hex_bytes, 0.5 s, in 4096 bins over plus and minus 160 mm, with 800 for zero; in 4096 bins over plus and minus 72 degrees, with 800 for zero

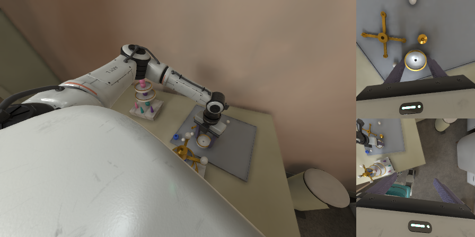R 308 88 -24, 0 100 0, 71 0 -70, 128. L 133 540 321, 0 100 0, 72 0 -69, 72. Base. Head 45 49. Camera 562, 0 75 66, 100 0 0

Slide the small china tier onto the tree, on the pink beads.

8008008008008008000007D969D5BF7FF8027E583B800800800800800
